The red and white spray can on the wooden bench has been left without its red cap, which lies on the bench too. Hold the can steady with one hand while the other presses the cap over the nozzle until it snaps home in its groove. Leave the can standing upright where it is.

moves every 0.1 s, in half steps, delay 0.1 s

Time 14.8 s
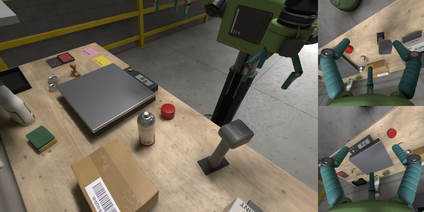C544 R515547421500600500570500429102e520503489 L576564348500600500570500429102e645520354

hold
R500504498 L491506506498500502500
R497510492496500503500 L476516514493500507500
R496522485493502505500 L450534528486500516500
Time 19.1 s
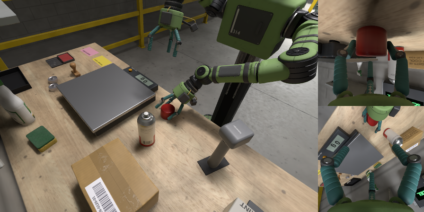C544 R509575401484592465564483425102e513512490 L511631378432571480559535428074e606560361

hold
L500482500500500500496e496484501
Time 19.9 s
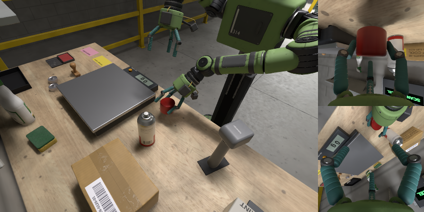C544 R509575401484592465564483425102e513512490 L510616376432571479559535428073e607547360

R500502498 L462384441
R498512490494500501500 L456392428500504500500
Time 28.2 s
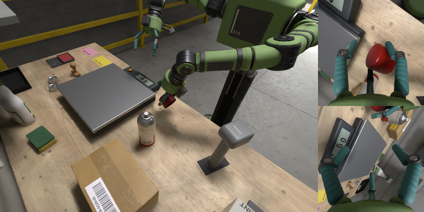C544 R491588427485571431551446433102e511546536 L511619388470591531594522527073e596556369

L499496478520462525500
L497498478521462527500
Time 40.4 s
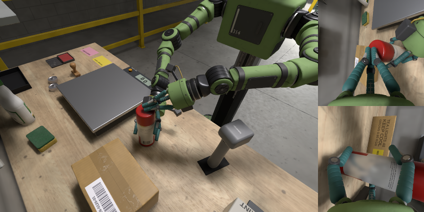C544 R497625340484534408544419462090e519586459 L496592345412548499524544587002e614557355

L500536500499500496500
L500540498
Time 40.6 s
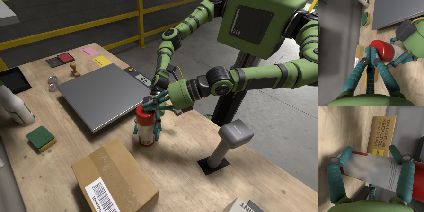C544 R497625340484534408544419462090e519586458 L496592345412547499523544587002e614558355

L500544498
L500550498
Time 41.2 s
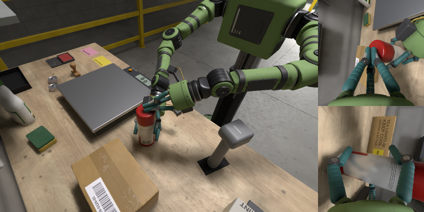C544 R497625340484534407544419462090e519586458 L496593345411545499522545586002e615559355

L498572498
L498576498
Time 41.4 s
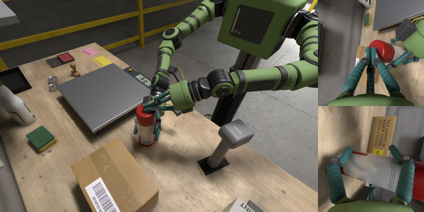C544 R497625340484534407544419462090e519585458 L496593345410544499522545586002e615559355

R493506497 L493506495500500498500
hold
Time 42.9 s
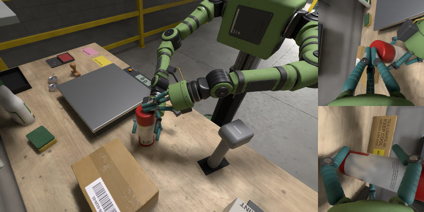C544 R497626340484535408544419462102e519586459 L495593345410544499522546586002e615559355

R500496514 L504500499
R504492536 L508488499
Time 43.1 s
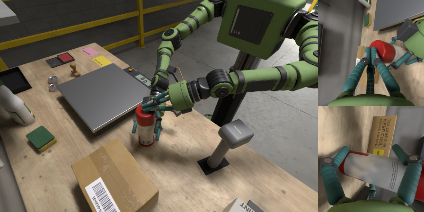C544 R497625340484534407544419462102e519586459 L495593345410544499522546586002e615559355

R511484567e473538587 L514470498
R517472596e468540616 L520452499502500500540
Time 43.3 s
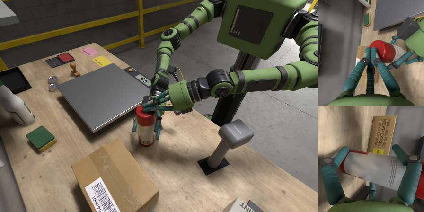C544 R497625342484535408544419462102e517589464 L496592344411545499522545586004e616558354

R522462616502498500500e464530631 L522436500500500500540
R522454624504498499500e462506634 L521432503500500500540
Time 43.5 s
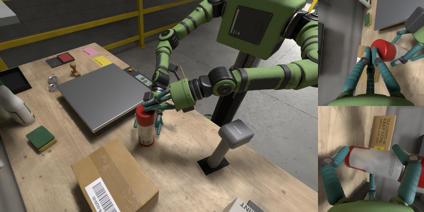C544 R499623350484535408544419462102e514592474 L497589344411545499522545587019e618555353

R522454624510494498500e457474624 L514430502500500500540
R520456614516490497500e454446608 L510436500500500500540
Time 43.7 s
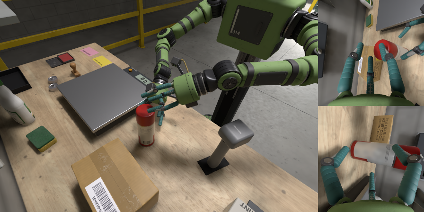C544 R500619360484536408544419461102e511592484 L499583344411545499522545586053e620552352

R516466587518488497500 L506446499500500500540
R511476557518488497500 L504458499500500500519
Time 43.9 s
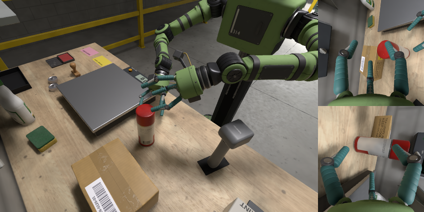C544 R502616369487540409544420459102e508587492 L500578345411545499522545586095e621549352

R507488529 L502474500
hold
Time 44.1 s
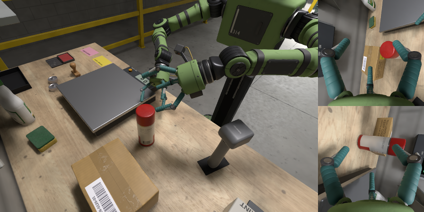C544 R502614373489543410545422457102e507585493 L500575345411545499522545586102e621549352

R503500504504498497500
L498500498
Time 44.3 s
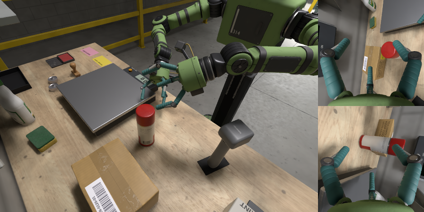C544 R503613374491545411545423456102e505582494 L500573344411545499522545586102e621548352

R500500500
hold
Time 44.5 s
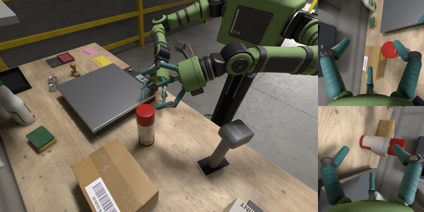C544 R503614374491546412545423455102e505582494 L500573344411545499522545586102e621548352

hold
hold
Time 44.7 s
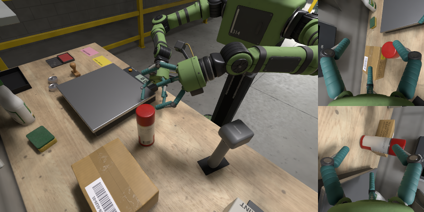C544 R503614374491546412545423455102e505582494 L500573344411545499522545586102e621548352

hold
hold
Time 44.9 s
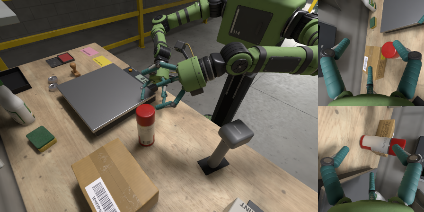C544 R503614374491546412545423455102e505582494 L500573344411545499522545586102e621548352

hold
hold
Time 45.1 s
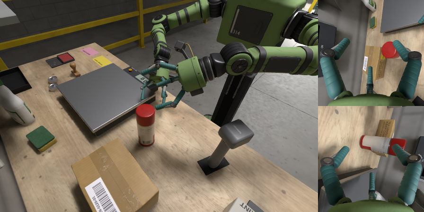C544 R503614374491546412545423455102e505582494 L500573344411545499522545586102e621548352

hold
hold
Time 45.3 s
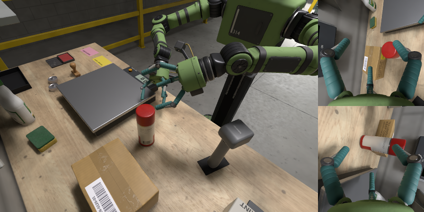C544 R503614374491546412545423455102e505582494 L500573344411545499522545586102e621548352

done
